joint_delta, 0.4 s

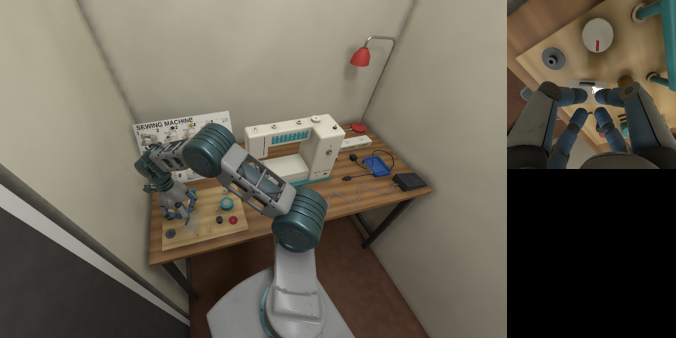R joints 32 -72 52 77 2 63 120, 531 175 796, -14 -14 -98, 14 -98 12, 22, tips 0 -22 156, 20 0 156, 0 20 156, -22 0 156. Torso joints 561. Base. Head -26 47. Camera 11 129 1533, 61 -30 -74, -44 -90 0

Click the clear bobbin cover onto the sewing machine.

R490505503497499510526498t500499501i503500502m500503502r499500502 B500500500
